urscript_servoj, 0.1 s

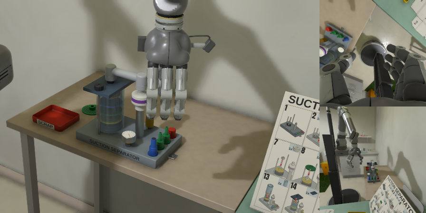R joints 71 21 -7 116 -10 50 72, 165 -462 305, 0 -1 -100, -97 -26 0, 84, tips 0 -61 176, 30 46 178, 0 46 178, -30 46 178. Torso joints 929. Base. Camera -741 -644 782, 86 18 -47, 24 -97 6
servoj([1.2421, 0.3649, -0.1168, 2.0276, -0.1728, 0.8666, 1.2641])
rq_move(114)
set_thumb([0.000, -0.061, 0.176])
set_index([0.030, 0.046, 0.178])
set_middle([0.000, 0.046, 0.178])
set_ring([-0.030, 0.046, 0.178])
set_torso([0.929])
set_base([0.000, 0.000, 0.0000])

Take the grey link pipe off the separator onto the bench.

servoj([1.2199, 0.3242, -0.0328, 2.0722, -0.2178, 0.8681, 1.0125])
rq_move(148)
set_thumb([0.000, -0.050, 0.176])
set_index([0.030, 0.034, 0.178])
set_middle([0.000, 0.034, 0.178])
set_ring([-0.030, 0.034, 0.178])
set_base([0.000, 0.000, -0.0002])
